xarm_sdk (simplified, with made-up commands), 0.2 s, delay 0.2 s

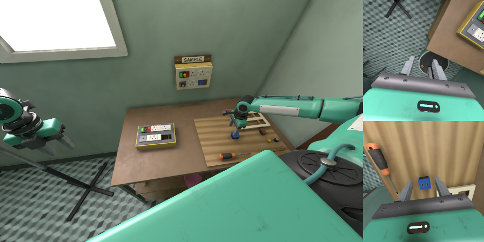R 419 -520 103, 0 0 -100, 96 -28 0, 60. L 497 277 317, 0 1 -100, -1 -100 -1, 48. Base. Head -24 49. Camera 125 -33 713, 60 -27 -75, -41 -91 0
right.set_servo_cartesian([418.8, -519.6, 103.3, 179.9, 0.0, 73.9])
right.set_gripper_position(466)
left.set_servo_cartesian([496.6, 276.8, 317.0, -179.6, 0.2, -0.4])
left.set_gripper_position(374)
base.move(0.0, 0.0, 0.0)
head.move(-24.1, 48.6)

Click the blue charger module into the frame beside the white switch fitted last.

right.set_servo_cartesian([405.5, -558.2, 62.1, 179.9, 0.2, 73.9])
left.set_servo_cartesian([496.8, 276.7, 316.8, -179.7, 0.2, -0.4])
head.move(-24.0, 48.7)
